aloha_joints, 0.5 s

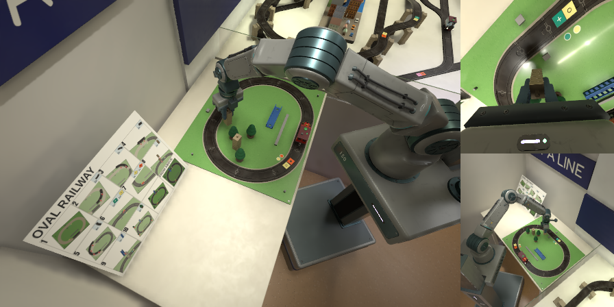R joints 19 61 -38 88 47 49 -3, 478 -397 888, 0 0 -100, -95 -30 0, 23. Torso joints 613. Base. Camera 652 192 1617, -16 -48 -86, -96 28 2
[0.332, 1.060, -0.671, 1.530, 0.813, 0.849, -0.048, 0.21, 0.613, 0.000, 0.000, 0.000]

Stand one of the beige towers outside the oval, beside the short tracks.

[0.412, 1.228, -0.833, 1.123, 0.887, 1.138, 0.693, 0.12, 0.614, 0.000, 0.000, 0.000]
